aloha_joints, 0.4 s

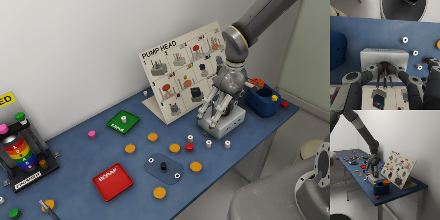R joints 38 37 30 116 -38 41 -106, 523 -92 95, -1 4 -100, -28 96 4, 12, tips 0 -19 174, 30 112 166, 0 16 176, -30 113 166. Torso joints 857. Base. Camera -13 329 703, 70 -23 -68, -37 -92 -7
[0.662, 0.637, 0.529, 2.032, -0.668, 0.718, -1.859, 0.08, 0.000, -0.019, 0.174, 0.030, 0.112, 0.166, 0.000, 0.016, 0.176, -0.030, 0.113, 0.166, 0.857, 0.000, 0.000, 0.000]

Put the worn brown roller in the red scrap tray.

[0.721, 0.529, 0.602, 2.027, -0.614, 0.844, -1.959, 0.00, 0.000, 0.005, 0.163, 0.030, 0.099, 0.174, 0.000, -0.020, 0.157, -0.030, 0.099, 0.175, 0.858, 0.000, 0.000, 0.000]
